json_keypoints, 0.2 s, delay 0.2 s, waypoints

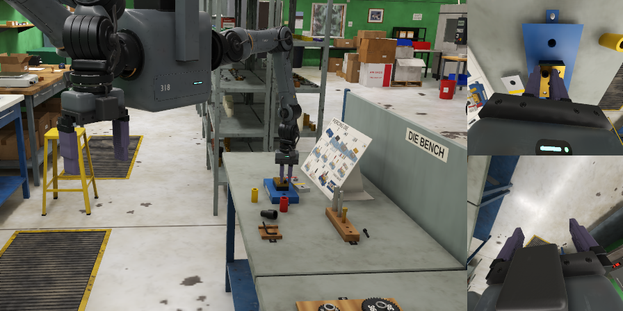R 353 -497 480, 0 0 -100, 0 -100 0, 94. L 90 612 77, 0 0 -100, -84 -55 0, 22. Base. Camera 1008 -969 730, -58 76 -29, 79 61 3
{"right": {"points": [353.1, -497.3, 599.6, 353.1, -440.3, 479.6, 353.1, -554.3, 479.6]}, "left": {"points": [89.5, 612.2, 196.6, 72.3, 600.6, 76.6, 107.0, 623.4, 76.6]}, "base": [0.0, 0.0, 0.000]}

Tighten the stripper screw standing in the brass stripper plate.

{"right": {"points": [352.8, -497.3, 599.8, 352.9, -440.3, 479.8, 352.8, -554.3, 479.8]}, "left": {"points": [90.0, 611.9, 196.8, 87.7, 591.2, 76.8, 92.9, 632.4, 76.8]}, "base": [0.0, 0.1, 0.000]}
